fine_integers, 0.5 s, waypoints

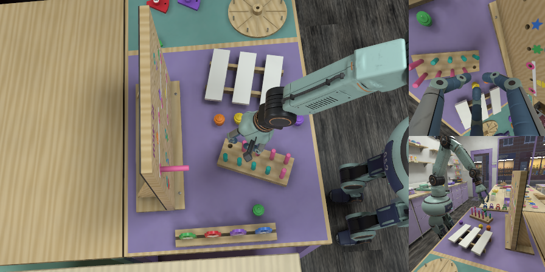R 512 -81 188, 33 -6 -94, 55 -80 24, 25, tips 0 -21 147, 18 10 147, -18 10 147. Base. Camera 573 342 1368, 3 -35 -94, -100 6 -6
51153,-8073,18795,28030,9170,4450,2496,0,-2074,14663,1792,993,14683,-1762,990,14683,0,0,0

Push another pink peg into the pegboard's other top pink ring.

49626,-10014,13707,30280,8164,-5,2505,0,-2085,14670,1805,1013,14693,-1793,1004,14696,0,0,0
